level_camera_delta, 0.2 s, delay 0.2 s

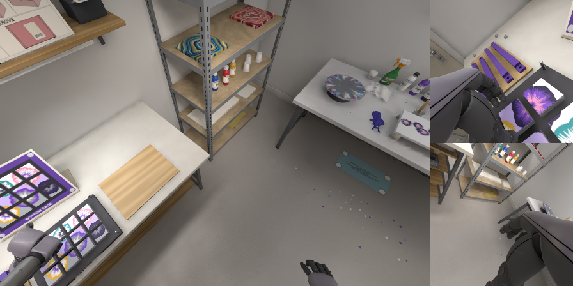R 323 775 -83, 16 99 -3, 3 3 100, 96, tips 15 -12 123, 26 105 124, 5 106 125, -16 106 122, -40 102 103. L -715 880 -19, -1 100 0, 73 1 68, 50, tips 15 -11 124, 23 -76 125, 5 -76 125, -11 -40 65, -27 -38 59. Base. Camera 956, 0 85 53, 100 0 0

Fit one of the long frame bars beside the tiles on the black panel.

R500500500500500500500t500500500r500500500 L562489528500581499483t500491499i500506499m500506499r500500501l500500499 B500500500
